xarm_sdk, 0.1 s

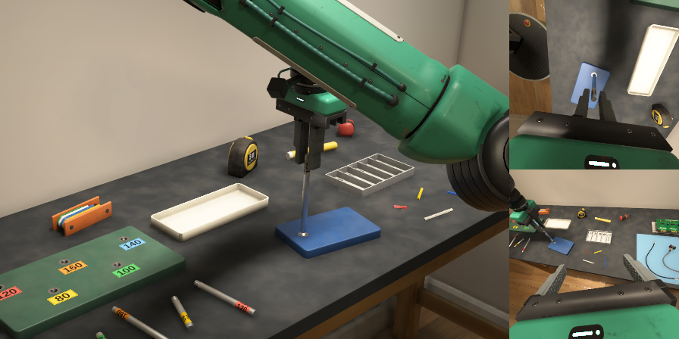R 522 -29 323, 45 61 -65, 82 -58 2, 110. L 483 385 154, 0 0 -100, 83 55 0, 19. Camera -741 662 698, 90 -14 -41, -14 -99 3
right.set_servo_cartesian([522.1, -29.2, 322.8, 178.0, -49.2, 56.1])
right.set_gripper_position(850)
left.set_servo_cartesian([483.2, 384.7, 154.1, -180.0, 0.3, 123.5])
left.set_gripper_position(144)

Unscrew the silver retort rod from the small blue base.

right.set_servo_cartesian([522.4, -29.6, 322.8, 178.0, -49.3, 56.1])
left.set_servo_cartesian([482.8, 384.4, 155.9, -179.9, 0.3, 115.5])
left.set_gripper_position(150)
